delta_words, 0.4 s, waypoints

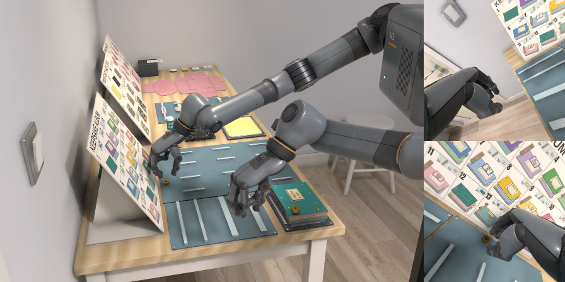R -159 610 1104, 0 100 0, -99 0 -16, 25, tips 17 26 123, 25 67 124, 6 67 124, -13 40 67. L 63 513 759, -2 100 -1, 94 3 34, 20, tips 16 -29 124, 25 -65 125, 6 -65 125, -13 -40 67. Base. Camera 649, -1 42 91, 100 3 0

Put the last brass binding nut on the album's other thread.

R left 2 down 15 near 11 close 1t500500500i500500500m500499500r500500500 L right 0t500500500i500500500m500500500r500500500 B500500500
